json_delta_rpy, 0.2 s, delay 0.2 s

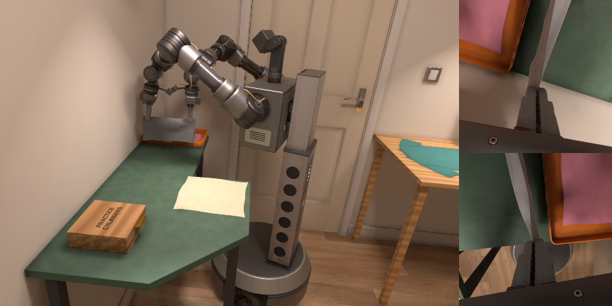R 403 139 165, 4 1 -100, 43 -90 0, 2. L 583 225 164, 13 6 -99, -43 90 0, 2. Base. Camera -334 1432 642, 34 -85 -40, -91 -40 7

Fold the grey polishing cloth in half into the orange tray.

{"right": {"position": {"x": 2.0, "y": -6.5, "z": -0.1}, "rotation": {"roll": -0.3, "pitch": 0.4, "yaw": -0.7}, "grip": 0.01}, "left": {"position": {"x": 2.8, "y": -8.6, "z": -0.1}, "rotation": {"roll": 0.4, "pitch": 0.3, "yaw": -0.7}}}
